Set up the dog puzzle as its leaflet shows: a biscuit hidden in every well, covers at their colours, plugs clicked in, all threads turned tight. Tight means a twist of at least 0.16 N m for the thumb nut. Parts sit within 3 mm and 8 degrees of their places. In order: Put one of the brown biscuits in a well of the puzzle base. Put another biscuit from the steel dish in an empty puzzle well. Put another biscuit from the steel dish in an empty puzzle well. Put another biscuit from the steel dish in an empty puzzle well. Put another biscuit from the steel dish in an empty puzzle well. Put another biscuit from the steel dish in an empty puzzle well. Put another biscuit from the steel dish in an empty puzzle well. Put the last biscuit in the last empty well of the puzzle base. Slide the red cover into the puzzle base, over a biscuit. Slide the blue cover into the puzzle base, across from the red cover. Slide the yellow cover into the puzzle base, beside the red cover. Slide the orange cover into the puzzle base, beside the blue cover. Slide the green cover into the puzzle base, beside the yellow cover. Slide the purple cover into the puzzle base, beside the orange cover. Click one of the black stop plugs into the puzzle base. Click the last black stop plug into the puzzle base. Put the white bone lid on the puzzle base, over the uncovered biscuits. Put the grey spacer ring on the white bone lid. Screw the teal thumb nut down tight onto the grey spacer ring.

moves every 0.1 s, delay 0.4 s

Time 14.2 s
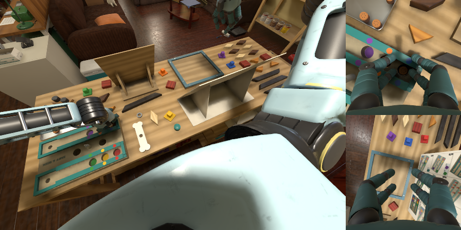C562 R560565400527594521562500421032t519476631i519524631m481524631r481476631e574514317 L421624306467590527563500578031t519524631i519477631m481477631r481520630e390540243

L475472501500501500500r500508502
L456473502500502500500r500499500
L439479504500503500500e483491464
L430487505500504500500r500496499e485495465
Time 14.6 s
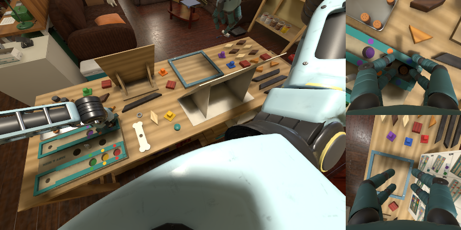C562 R560565400527594521562500421032t519476631i519524631m481524631r481476631e574514317 L420622306467591527563500577032t519524631i519476631m481476631r481526631e389539242

L426494505500504500500
L425500505500504501500
L425506505501504501500r500499500
L427512504501504501500
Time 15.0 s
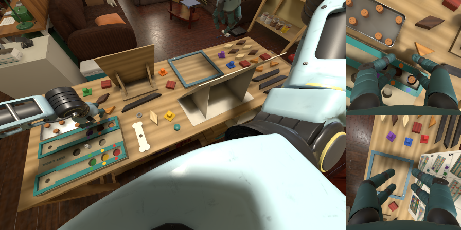C562 R560565400527594521562500421032t519476631i519524631m481524631r481476631e574514317 L403614308469591528566500575032t519524631i519476631m481476631r481526631e384536231

L428516504501504501500
L433519504501504501500
L441521503501503501500
L454521503501503501500
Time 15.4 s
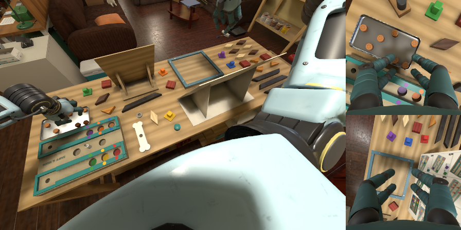C562 R560565400527594521562500421032t519476631i519524631m481524631r481476631e574514317 L378616310470591529569500572032t519524631i519476631m481476631r481524631e381538223

L469520502e503509511
L483516501e503506510
L493509500e502504508
hold
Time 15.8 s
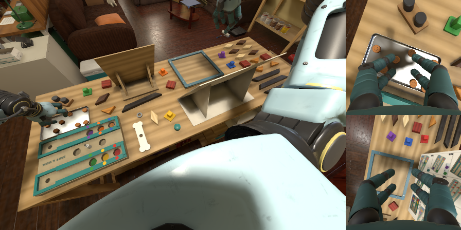C562 R560565400527594521562500421032t519476631i519524631m481524631r481476631e574514317 L358622311471591531572499569032t519524631i519476631m481476631r481524631e381543223

hold
L501500499500500500500
hold
hold
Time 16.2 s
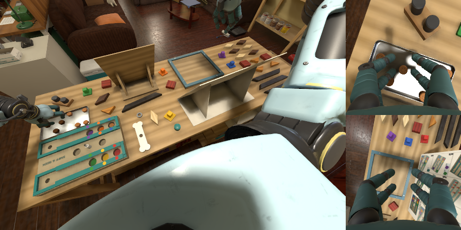C562 R560565400527594521562500421032t519476631i519524631m481524631r481476631e574514317 L353626312471590531573500568032t519524631i519476631m481476631r481524631e381544225

hold
L500506499
L501512499499500500500
L501515499
L501512499
L500507499
hold
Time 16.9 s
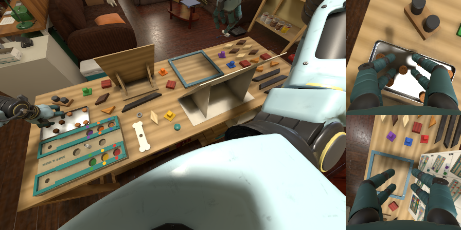C562 R560565400527594521562500421032t519476631i519524631m481524631r481476631e574514317 L353627312471590531573500568032t519524631i519476631m481476631r481524631e381545226

L500501498
hold
hold
hold
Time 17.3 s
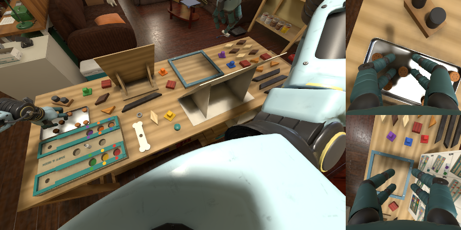C562 R560565400527594521562500421032t519476631i519524631m481524631r481476631e574514317 L353631312471591530573500568032t519524631i519476631m481476631r481524631e382547227

hold
Lt500489500i500512500m500512500r500489500
L500502499
Lt500492500i500508500m500508500r500491500
Lt500499499i500504498m500504498r500495498
Lt500498498i500506497m500510496r500490496
Lt500496498i500509496m500513495r500487495
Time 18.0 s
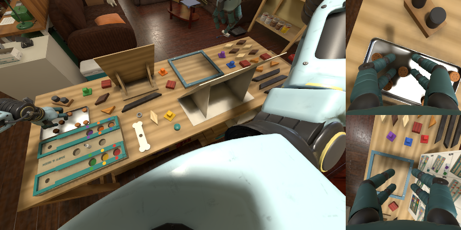C562 R560565400527594521562500421032t519476631i519524631m481524631r481476631e574514317 L353631312471591530573500568021t519518631i519481631m481481631r481520631e382547228

Lt500496498
L500500498i500504498
L501493498
L505483497
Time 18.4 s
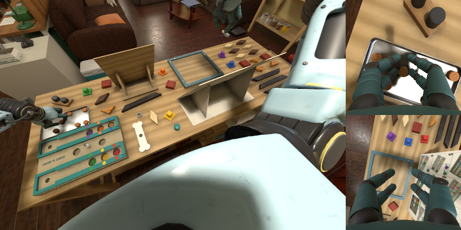C562 R560565400527594521562500421032t519476631i519524631m481524631r481476631e574514317 L353631312471591530573500568008t519513629i519489629m481483631r481518631e382547228

L519471495
L536466492501499500500
L553467488
L564472486500499500500
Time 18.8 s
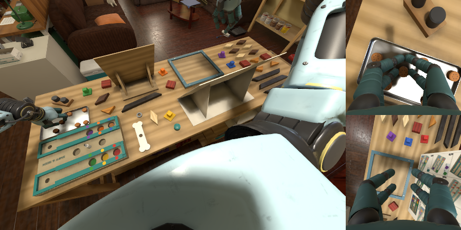C562 R560565400527594521562500421032t519476631i519524631m481524631r481476631e574514317 L354630312471591530573500568000t519510628i519495627m481483631r481518631e382546227

L570479486
L573486485499499500500e502488503
L574494485e504489511
L572500485500499499500
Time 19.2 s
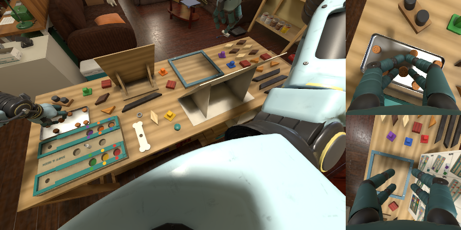C562 R560565400527594521562500421032t519476631i519524631m481524631r481476631e574514317 L366620310471590531572500569000t519510628i519495627m481483631r481518631e380540221

L565505486500499499500
L556509488
L542512490
L528513493
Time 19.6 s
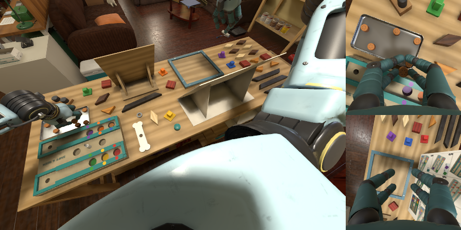C562 R560565400527594521562500421032t519476631i519524631m481524631r481476631e574514317 L390616305470590531572500570000t519510628i519495627m481483631r481518631e381537223

L514510496
L506505497
hold
hold
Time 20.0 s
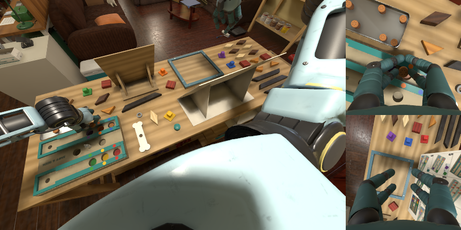C562 R560565400527594521562500421032t519476631i519524631m481524631r481476631e574514317 L407619302470590530571500570000t519510628i519495627m481483631r481518631e383538229

hold
hold
hold
hold
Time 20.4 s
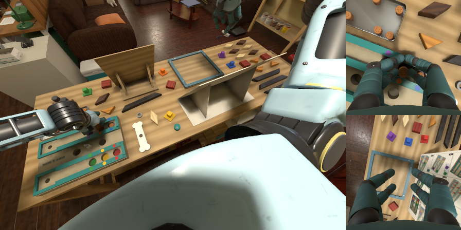C562 R560565400527594521562500421032t519476631i519524631m481524631r481476631e574514317 L410621301470591530571500570000t519510628i519495627m481483631r481518631e383538230

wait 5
L500500499
L500503499t500502500i500498500m500511496r500490496
L499509499t500506502i500492502m500504498r500496498
L499512499t500512503i500484504m500496500r500504500
L499511499t500512503i500484504m500493501r500506501
Lm500493500r500506500
Li500494501m500496500r500504500
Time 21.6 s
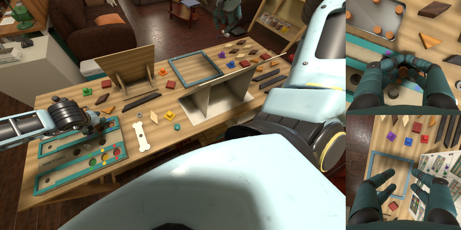C562 R560565400527594521562500421032t519476631i519524631m481524631r481476631e574514317 L410622301470591530571500570004t519512628i519492627m481483631r481518631e383539230

Lt500501500
L500500499
L499495499
L499485499
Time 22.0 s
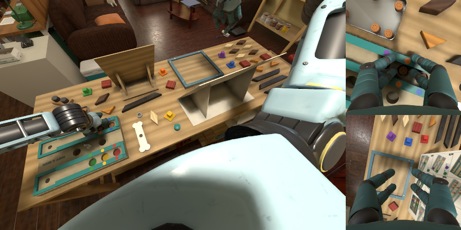C562 R560565400527594521562500421032t519476631i519524631m481524631r481476631e574514317 L410625301470591530571500570031t519524631i519477631m481476631r481524631e383540231

L489476498
L471470498e494486477
L451473497
L436480497
L427491497
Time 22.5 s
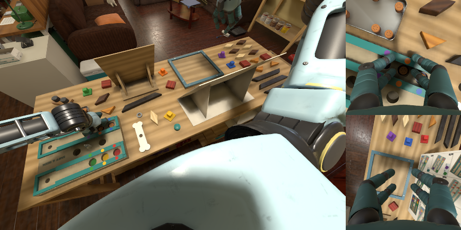C562 R560565400527594521562500421032t519476631i519524631m481524631r481476631e574514317 L409622301470591530571500570032t519524631i519476631m481476631r481525631e383539229

L424500497500501501500
L424508497e495515479
L426516496500501501500
L431521496
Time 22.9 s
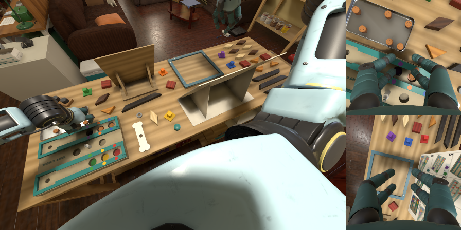C562 R560565400527594521562500421032t519476631i519524631m481524631r481476631e574514317 L393614301471591530571500570032t519524631i519476631m481476631r481525631e380537217

L440524496
L454523497
L469522498
L483517499
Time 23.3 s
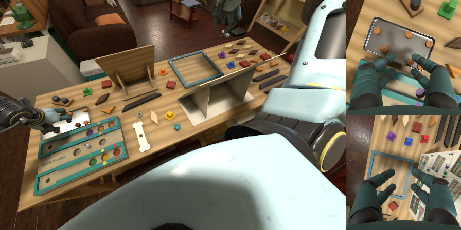C562 R560565400527594521562500421032t519476631i519524631m481524631r481476631e574514317 L368617301471591530572500569032t519524631i519476631m481476631r481525631e379542211

hold
hold
hold
hold
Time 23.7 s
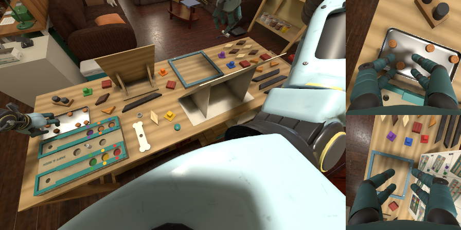C562 R560565400527594521562500421032t519476631i519524631m481524631r481476631e574514317 L353625300471591530572500569032t519524631i519476631m481476631r481525631e379545213

hold
hold
hold
L501506499500501500500
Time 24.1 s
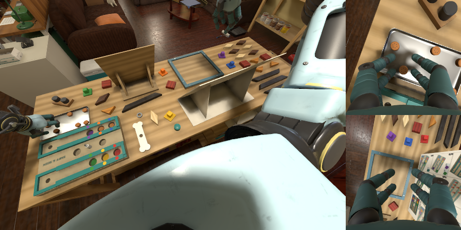C562 R560565400527594521562500421032t519476631i519524631m481524631r481476631e574514317 L352627300470591531572500569032t519524631i519476631m481476631r481525631e379545213

L501512499
L501515499
L500513500
hold
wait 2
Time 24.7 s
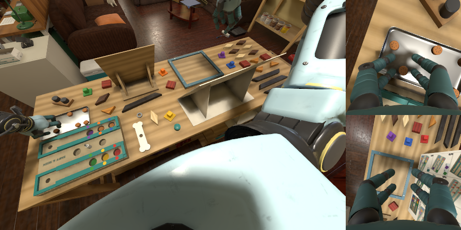C562 R560565400527594521562500421032t519476631i519524631m481524631r481476631e574514317 L352630300471591531573500569032t519524631i519476631m481476631r481525631e379547214

Lr500500501
Lm500501500
hold
hold
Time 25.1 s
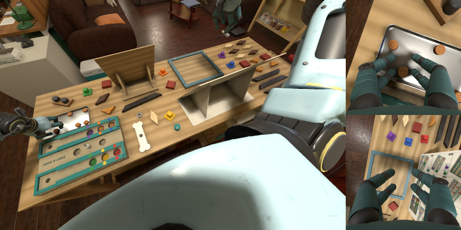C562 R560566400527594521562500421032t519476631i519524631m481524631r481476631e574514317 L352632300471591531573500569032t519524631i519476631m481476631r481524631e379547215

L500502498t500488500i500512500m500511500r500489500
Lm500512500r500488500
Lt500498499i500502499m500502499r500496499
L499503498t500498498i500505498m500506498r500492497
Lt500495497i500509496m500511495r500487495
Lt500493497i500511496m500513495r500485495
Lm500513496
